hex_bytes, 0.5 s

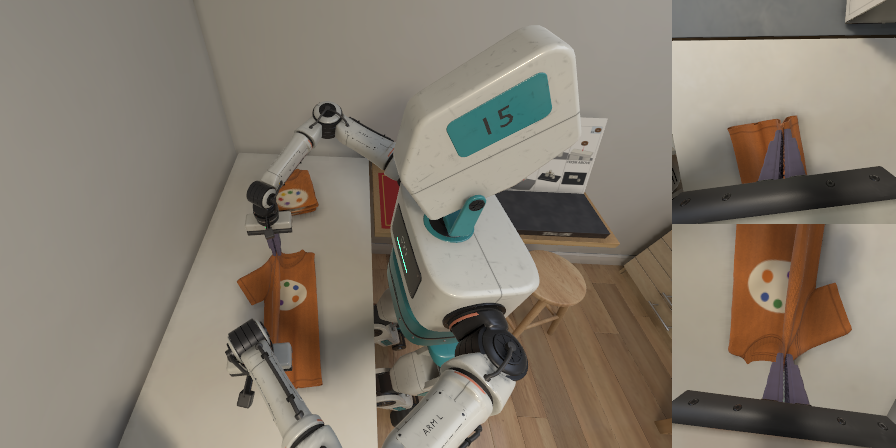R -182 831 580, 2 100 0, -100 2 -9, 4. L -147 829 201, 2 100 1, -100 2 -9, 4. Base. Camera 1675, 1 77 64, 100 -1 0

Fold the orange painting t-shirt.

80063B61F8737F9803FFF80163261C8698007F5FF3800800800
